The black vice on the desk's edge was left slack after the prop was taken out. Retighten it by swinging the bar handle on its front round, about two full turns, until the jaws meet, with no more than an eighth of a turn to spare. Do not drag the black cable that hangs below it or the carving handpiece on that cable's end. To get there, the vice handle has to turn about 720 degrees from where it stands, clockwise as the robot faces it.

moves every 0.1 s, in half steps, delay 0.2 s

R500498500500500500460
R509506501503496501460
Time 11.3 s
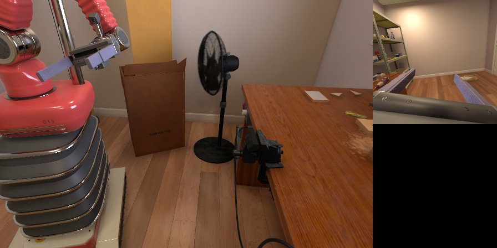C531 R431540367486508401405527515128

R524518502506490506460
R542532504512482511500
R559546505517474513460
R568554506520472514460
R570558505522472515460
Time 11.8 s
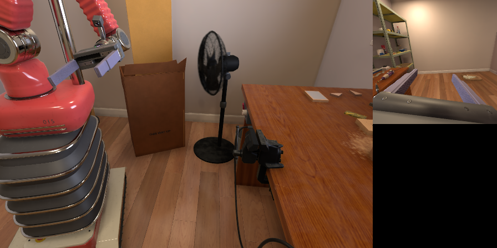C531 R437546368495513401403521508108

R568556508523472517460
R568556508524472519460
R568556508524474519460
R568556508522474520460
R567554509522474520460
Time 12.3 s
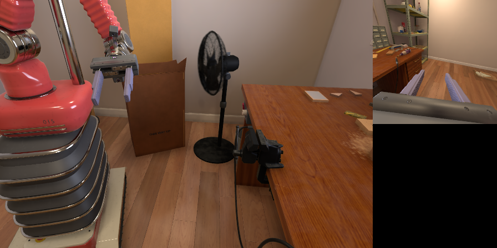C531 R457563370517536408401504484059

R565552509522474520460
R565550509522474520460
R563550510522474520500
R560548509522474520500
R560546509523472517500
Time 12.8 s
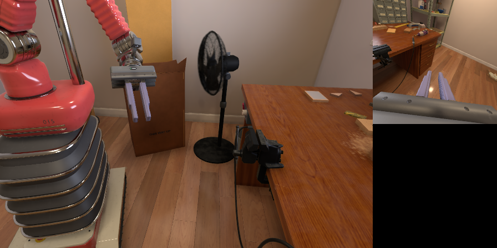C531 R475578372528557422408491461014

R560542507522470515500
R556542508520470514500
R556538508519470512500
R555538511519468512500
R554534509520466508500
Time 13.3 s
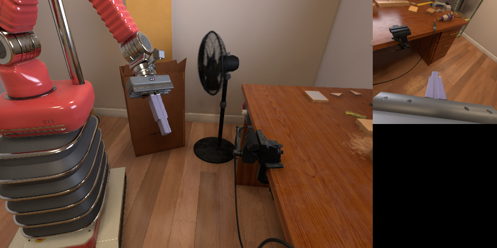C531 R489589374535573441422488439000

R552532509518466504500
R549526506515466501500
R542522506512470498500
R538518506511472496500
R534512505507478495500
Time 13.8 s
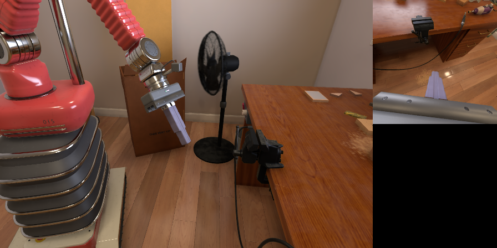C531 R503598376545582465444496417000

R525506504505482496500
R520504504504486494500
R520504502504486494500
R522506501502486493500
R526506502500484489500
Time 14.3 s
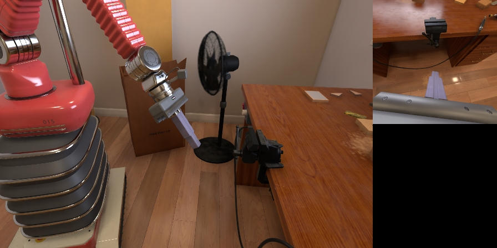C531 R511601377554581480461503408000

R530506502499480485500
R534506501498478482500
R534506501493478481500
R534502501491478480500
R530500500489484481500
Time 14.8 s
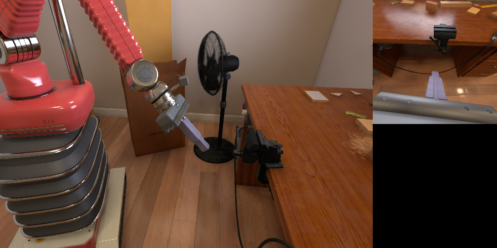C531 R519604377567573489478505403000

R521500499490490484500
R513498500495494491500
R506498498496496495500
R502498499
hold
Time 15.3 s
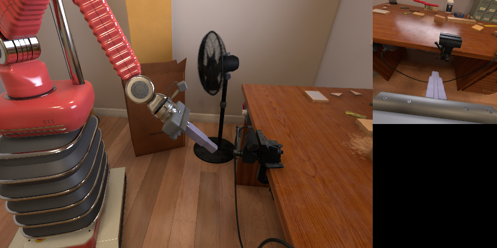C531 R524604377576565491488500401000

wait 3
R499496503
hold
R500496500
hold
hold
R511496502
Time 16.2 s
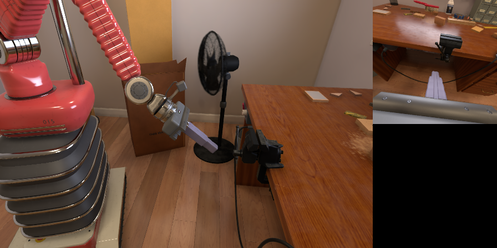C531 R524604377576564491488500401000

R525492506
R544486510
R555482511
R558476509
R552470503
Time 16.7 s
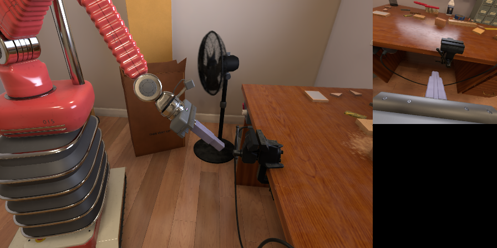C531 R532602379576564491488500401000

R537462496
R519456487
R505456477
R498460469
R495462455
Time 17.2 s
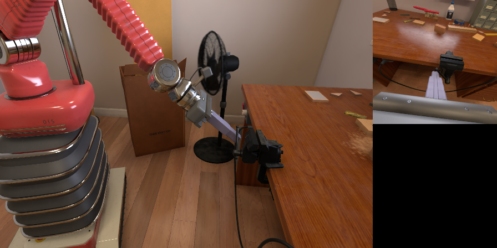C531 R541593377576564491488500401000

R495468443
R492486429
R491506425
R491530427
R494550441
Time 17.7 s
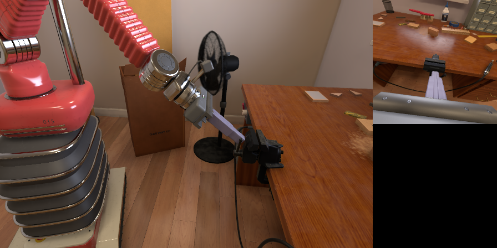C531 R539588361576564491488500401000

R495566461
R499574485
R503574509
R505572532
R506554555
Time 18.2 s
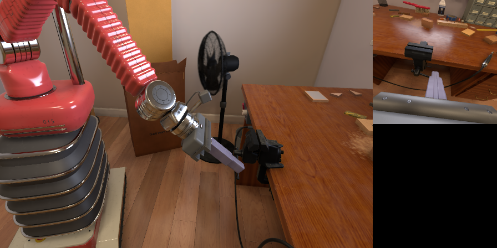C531 R538605354576564491488500401000

R508538571
R511510579
R511488579
R510460571
R510442558500500500500
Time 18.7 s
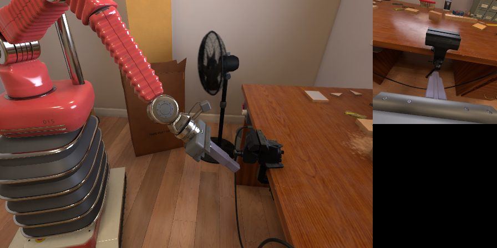C531 R540613369576564490488500401000

R509426537
R506418517
R504416488
R501420466
R497438442
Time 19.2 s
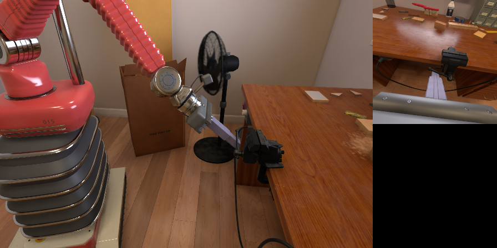C531 R541596378576565490487500401000

R494458428
R491486419
R491508420
R493536431
R494556445
